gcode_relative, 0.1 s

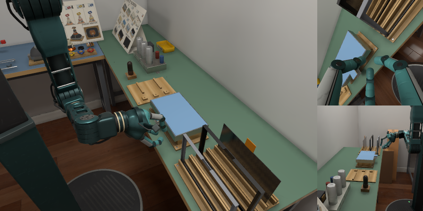R 228 -279 114, 64 -22 -73, -70 23 -68, 22, tips 0 -20 152, 17 10 152, -17 10 152. Base. Camera -116 -620 643, 54 54 -64, 70 -71 -1

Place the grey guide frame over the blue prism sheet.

G91 G1 X-6.4 Y-18.9 Z11.3 A1.2 B3.9 C-0.2 S22.6
